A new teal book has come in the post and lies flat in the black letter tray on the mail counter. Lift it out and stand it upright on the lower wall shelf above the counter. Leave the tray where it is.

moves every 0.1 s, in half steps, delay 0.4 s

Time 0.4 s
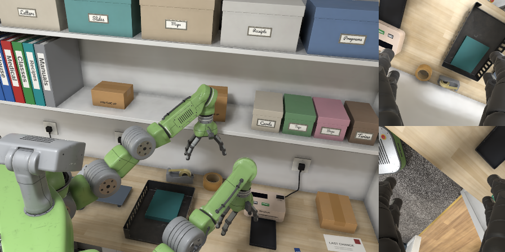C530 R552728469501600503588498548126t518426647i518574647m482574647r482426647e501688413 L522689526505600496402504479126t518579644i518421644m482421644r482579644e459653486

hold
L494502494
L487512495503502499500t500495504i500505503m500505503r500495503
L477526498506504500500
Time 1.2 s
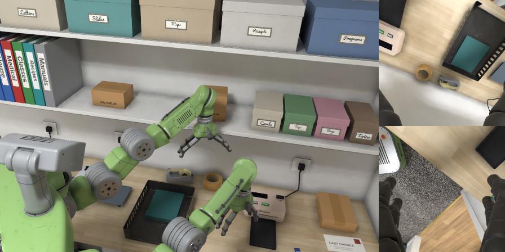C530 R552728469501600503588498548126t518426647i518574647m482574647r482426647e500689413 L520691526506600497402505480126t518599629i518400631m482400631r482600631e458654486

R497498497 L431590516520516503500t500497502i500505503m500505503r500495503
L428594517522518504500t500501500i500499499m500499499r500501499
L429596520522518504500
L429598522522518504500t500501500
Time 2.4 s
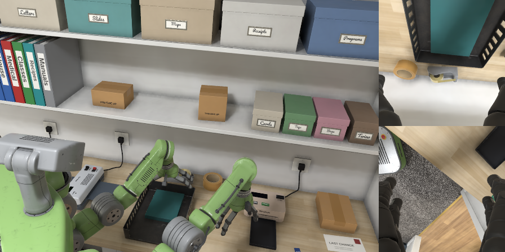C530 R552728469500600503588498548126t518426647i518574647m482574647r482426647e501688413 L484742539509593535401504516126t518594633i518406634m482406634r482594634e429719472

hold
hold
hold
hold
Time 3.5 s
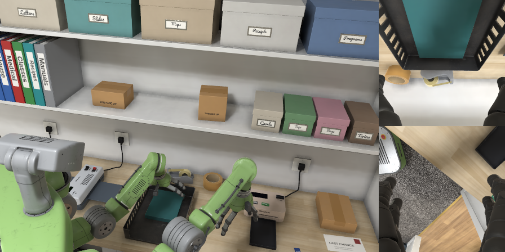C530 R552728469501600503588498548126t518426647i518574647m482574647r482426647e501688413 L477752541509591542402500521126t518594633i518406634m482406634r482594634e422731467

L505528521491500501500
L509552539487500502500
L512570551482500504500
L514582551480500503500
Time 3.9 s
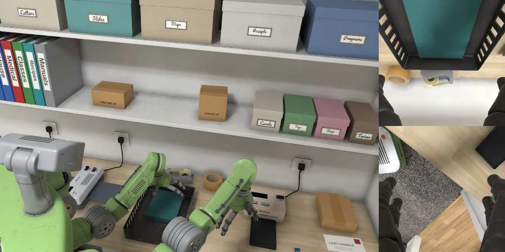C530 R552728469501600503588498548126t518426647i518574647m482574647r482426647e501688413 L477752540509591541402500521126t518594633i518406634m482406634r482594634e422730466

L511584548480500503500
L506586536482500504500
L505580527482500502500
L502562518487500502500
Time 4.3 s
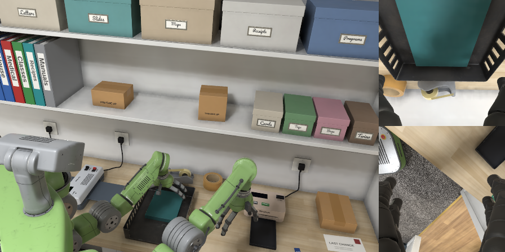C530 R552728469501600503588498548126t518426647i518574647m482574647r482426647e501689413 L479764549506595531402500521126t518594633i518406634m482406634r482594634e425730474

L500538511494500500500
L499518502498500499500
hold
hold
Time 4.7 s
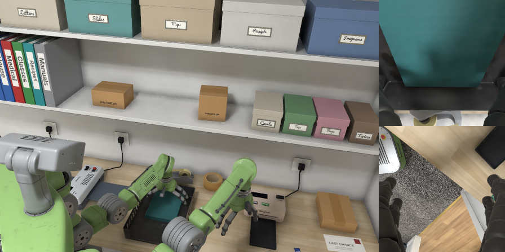C530 R552728469501600503588498548126t518426647i518574647m482574647r482426647e501689413 L481781556503598517402500521126t518594633i518406634m482406634r482594634e430730484

Lt500496503i500502501m500502501r500498501
Lt500490507i500508505m500508505r500492505
Lt500487509i500512508m500512508r500488508
Lt500488508i500511508m500511508r500489508
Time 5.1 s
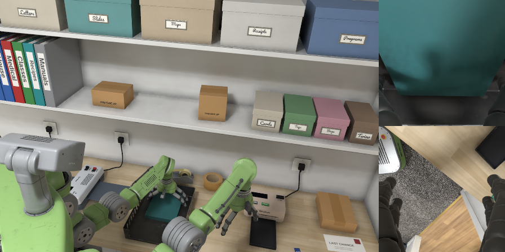C530 R552728469501600503588498548126t518426647i518574647m482574647r482426647e501689413 L481785557503599515402500521126t518594633i518406634m482406634r482594634e431731487

Lt500490507i500511508m500511508r500489508
Lt500503498i500499500m500508505r500492505
Lt500494502i500515506m500514505r500488505
Lt500483505i500531509m500529508r500473507
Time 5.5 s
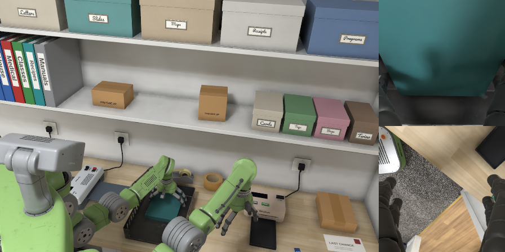C530 R552728469501600503588498548126t518426647i518574647m482574647r482426647e501688413 L481785557503599515402500521126t518584640i518414639m482414639r482586639e431731487

R499498497 L499500497t500473508i500543510m500541509r500459509
L499490497t500474508r500458509
L498476495502500501500i500538509
L497450490509500499500
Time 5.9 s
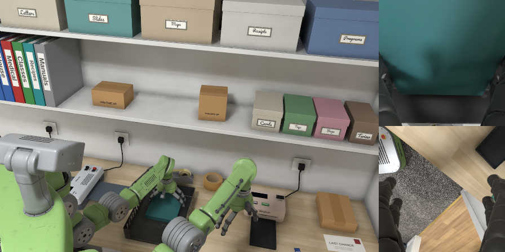C530 R552728469501600503588498548126t518426647i518574647m482574647r482426647e501689413 L481785557503599516402500521126t518583641i518417641m482418642r482583642e431731487

L495430483514500496500
L492414474523500495500
L489412466532500494500
L487414464536500494500
L487416464537500492500
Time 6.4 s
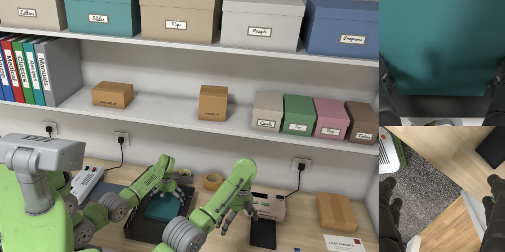C530 R552728470501600502588498548126t518426647i518574647m482574647r482426647e501688413 L481781557504598518402500521126t518581642i518419642m482420642r482582642e431731485

L487416466537500492500
L487416464536500494500
L489418464536500494500e477510452
L489418464537500492500e474508453
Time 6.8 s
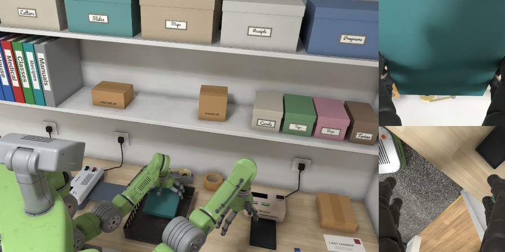C530 R552728469500600502588498548126t518426647i518574647m482574647r482426647e501688413 L479764552508592537402500521126t518581642i518419642m482420642r482581642e425734474

L487418466537500492500
L486416468537500492500
L488414473537500492500t500474508m500537509
L491416478536500494500
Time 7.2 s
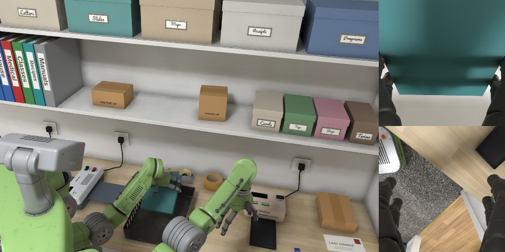C530 R552728469501600502588498548126t518426647i518574647m482574647r482426647e501688413 L476748546513579560402500521126t518581642i518419642m482420642r482581642e419738463

L493414485536500494500
L493410489537500492500
L493410491537500492500
L493408491539500492500
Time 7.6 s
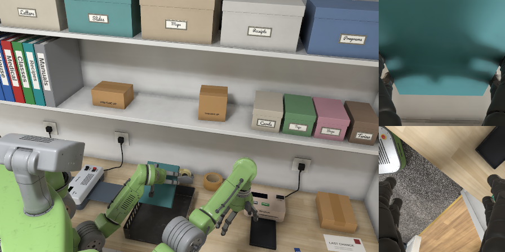C530 R552728469501600503588498548126t518426647i518574647m482574647r482426647e501688413 L474731540518560578402501522126t519581642i518419642m482420642r482581642e414740455

L493410491539500492500e500506494
L493408491537500492500e499502496
L493410491537500492500
L493410491537500492500
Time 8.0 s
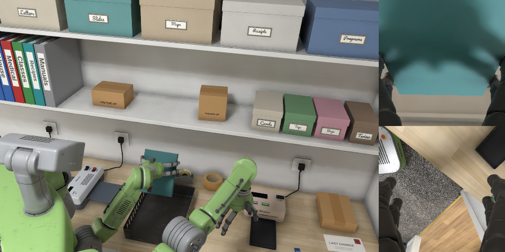C530 R552728469501600503588498548126t518426647i518574647m482574647r482426647e501688413 L473713539520536591402500522126t519581642i518419642m482419642r482581642e412742452

L493416491537500492500
L494422494532500492500
L496444494524500493500
L496464494516500497500
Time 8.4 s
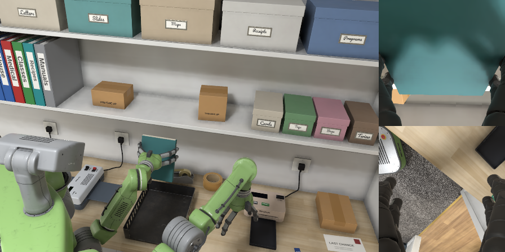C530 R552728469501600503588498548126t518426647i518574647m482574647r482426647e501688413 L472694538522510597402500522126t519581642i518419642m482419642r482581642e412743451

L498482495
L497490497
hold
hold
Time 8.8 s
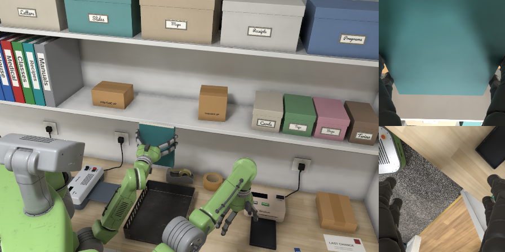C530 R552728469501600503588498548126t518426647i518574647m482574647r482426647e501688413 L471678537521488597402500521126t519581642i518419642m482419642r482581642e414745452

L499484497t500473508i500537509m500536509r500460509
L498466499
L496436501
L495414502
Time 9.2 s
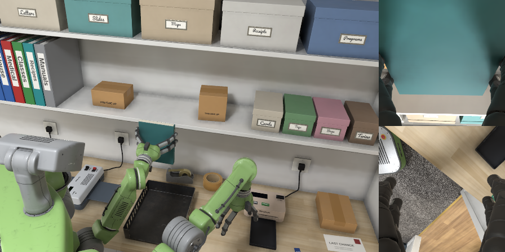C530 R552728469501600503588498548126t518426647i518574647m482574647r482426647e501688413 L471676537521484596402500522126t519581642i518419642m482419642r482581642e414745452

L494394504
L494388504
L494386504e563428543
L494386504e568426547
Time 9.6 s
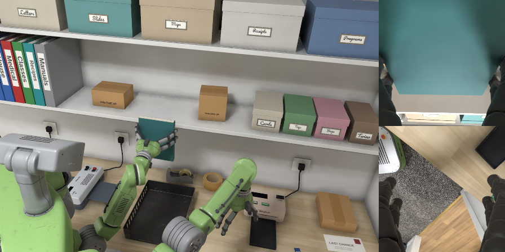C530 R552728469501600503588498548126t518426647i518574647m482574647r482426647e501688413 L471670537521485596402500522126t519581642i518419641m482419642r482581642e417742454

L498394512
L500406523
L503436546e531448551
Re503502503 L508462568e518466557
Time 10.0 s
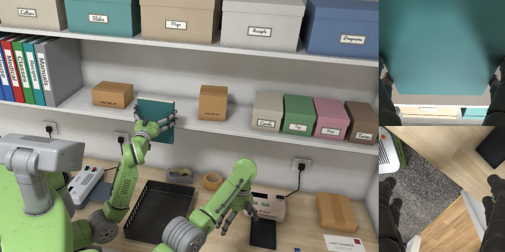C530 R552728469501600503588498548126t518426647i518574647m482574647r482426647e501688413 L470649539521485597402500521126t519581642i518418641m482419642r482581642e429728461

L515488590
L519500602
L519512602
L517514597
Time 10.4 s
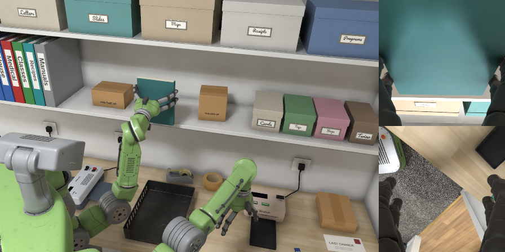C530 R552728469501600503588498548126t518426647i518574647m482574647r482426647e501688413 L470630545521485597402500521126t519581642i518418641m482419642r482581642e438713471

L514520581
L513524564
L509522541t499472508i500539510r500462509
L505516521
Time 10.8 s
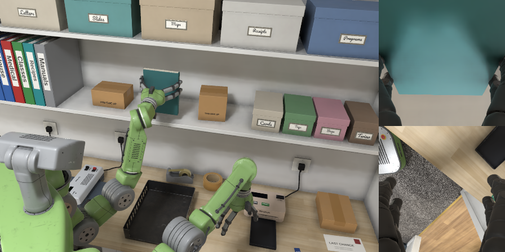C530 R552728469501600503588498548126t518426647i518574647m482574647r482426647e501689413 L474630565521485597402500521126t519581642i518418641m482419642r482581642e438709482

L500506506
hold
hold
hold
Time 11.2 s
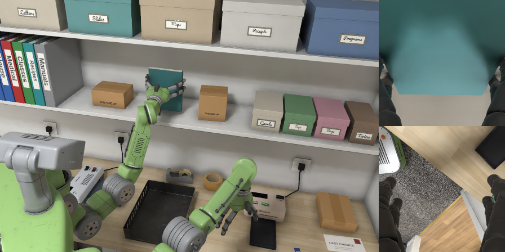C530 R552728469501600503588498548126t518426647i518574647m482574647r482426647e501689413 L477634580521485597402500522126t519581642i518418641m482419642r482581642e437709489

hold
hold
L498496493
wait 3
L500496494
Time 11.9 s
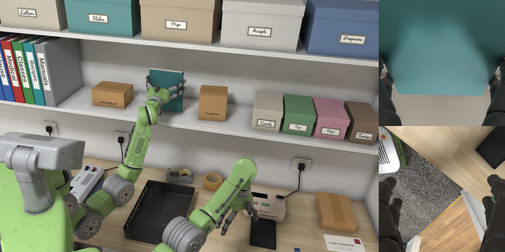C530 R552728469501600502588498548126t518426647i518574647m482574647r482426647e501689413 L477636582521485596402500522126t518581642i518418641m482419642r482581642e437710489

L500500494
L499504496
L498506495
L498506495
L498508495
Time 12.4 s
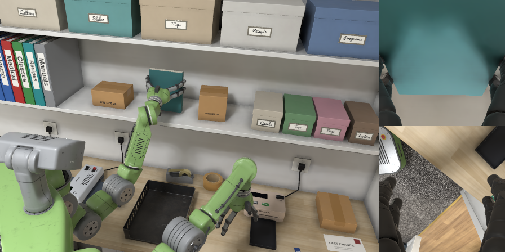C530 R552728469501600503588498548126t518426647i518574647m482574647r482426647e501689413 L477636581521485596402500522126t518581642i518418641m482419642r482581642e437710489

L499508496
L499508496
L501512498
L503496499
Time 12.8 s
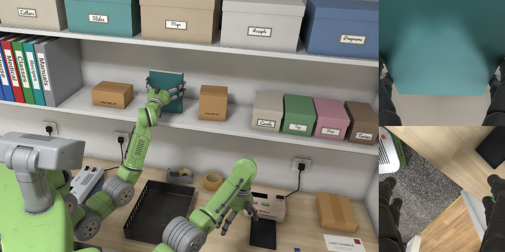C530 R552728469501600503588498548126t518426647i518574647m482574647r482426647e501689413 L477638581521484596402500522126t518581642i518418641m482419642r482581642e437712489

hold
L503496499500500500500
hold
hold
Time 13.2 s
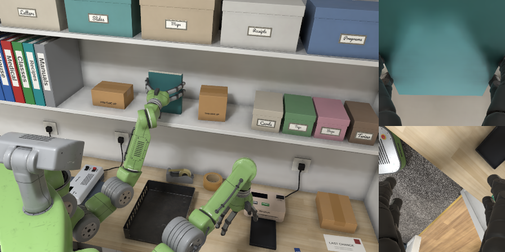C530 R552728469501600503588498548126t518426647i518574647m482574647r482426647e501689413 L477638581521483596402500522126t518581642i518419641m482419642r482581642e436713488

hold
L499500496500500500500t500484506i500521508m500520507r500480507
Lt500499501i500502501m500502501r500498501
Lt500501500i500499500m500499500r500501500
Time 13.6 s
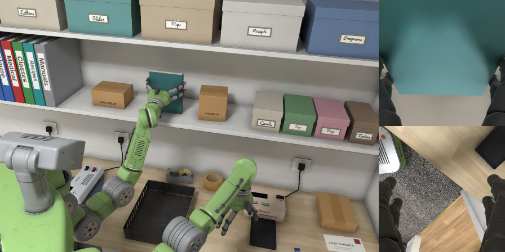C530 R552728469501600502588498548126t518426647i518574647m482574647r482426647e501689413 L477638581521484596402501522126t518581642i518418641m482419642r482581642e436712489

Lt500501499i500500499m500499499r500501499
Lt500501499i500499499m500499499r500501499
L499500496t500502498i500499498m500498498r500502498
L498500489t500509493i500491494m500492494r500509494
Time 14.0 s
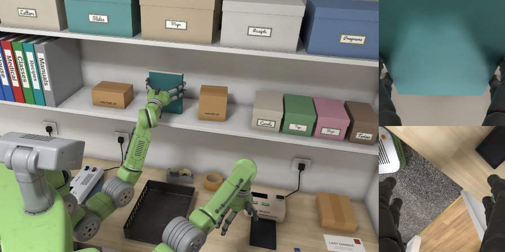C530 R552728469501600503588498548126t518426647i518574647m482574647r482426647e501689413 L477638581521484596402501522126t518581642i518417641m482418641r482581642e436712489

L493496476t500514489i500486491m500487492r500514491
L489492454t500510493i500489494m500490494r500511494
L484492431i500495497
L479490408r500501499
L477490397
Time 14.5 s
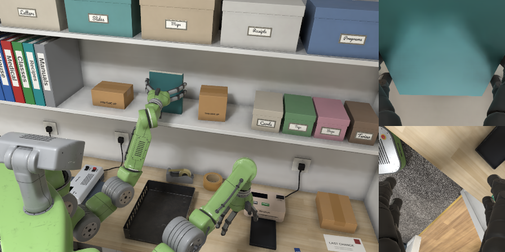C530 R552728469501600503588498548126t518426647i518574647m482574647r482426647e501689413 L477639581521485596402500522126t518586638i518414638m482414639r482586639e436713488

L477490397
L480492406
L486494431
L490496456
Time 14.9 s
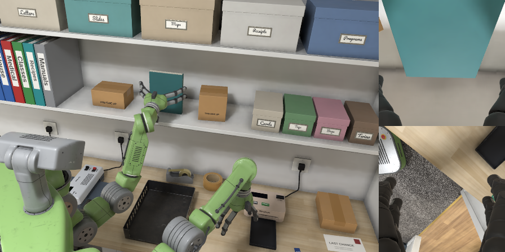C530 R552728469501600502588498548126t518426647i518574647m482574647r482426647e501689413 L475638569521484596402500522126t518596631i518404632m482404633r482597633e436716482

L495498479
hold
hold
hold
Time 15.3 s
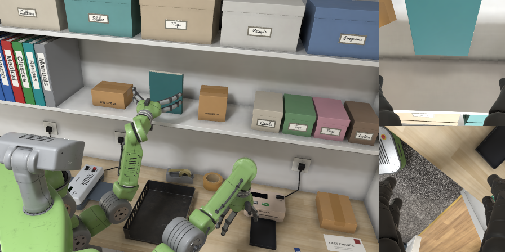C530 R552728469501600503588498548126t518426647i518574647m482574647r482426647e501689413 L471636550522484596402500522126t518596631i518404633m482404633r482596633e436718474

hold
hold
hold
hold
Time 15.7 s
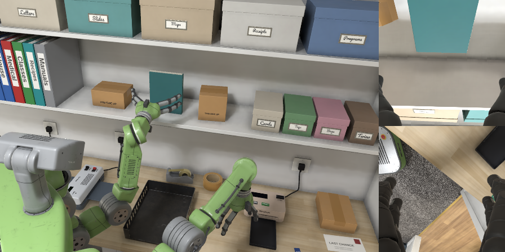C530 R552728469501600503588498548126t518426647i518574647m482574647r482426647e501689413 L470636548521484596402500522126t518596631i518404633m482404633r482596633e437719472

hold
hold
hold
hold
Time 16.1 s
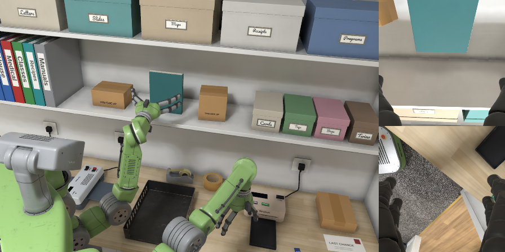C530 R552728469501600503588498548126t518426647i518574647m482574647r482426647e501689413 L470636548521484596402500522126t518596631i518404633m482404633r482596633e437719472

hold
hold
hold
hold
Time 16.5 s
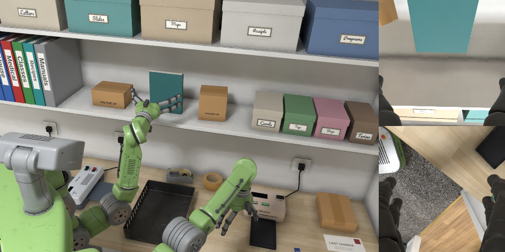C530 R552728469501600503588498548126t518426647i518574647m482574647r482426647e501689413 L470636548521484596402500522126t518596631i518404633m482404633r482596633e437719472

done
